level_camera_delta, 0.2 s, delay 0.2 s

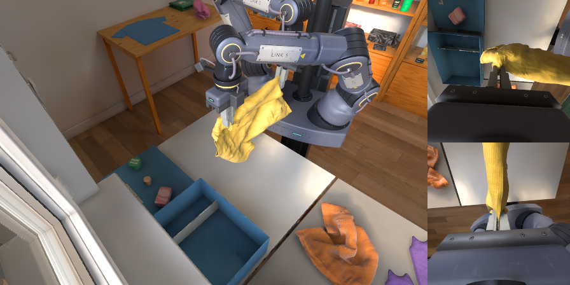R 187 482 709, -7 100 -4, -70 -2 72, 4. L 12 481 540, -1 100 1, 72 0 69, 5. Base. Camera 814, -4 72 69, 100 6 0

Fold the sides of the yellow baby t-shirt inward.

R475496525508500503498 L478494523506500506498
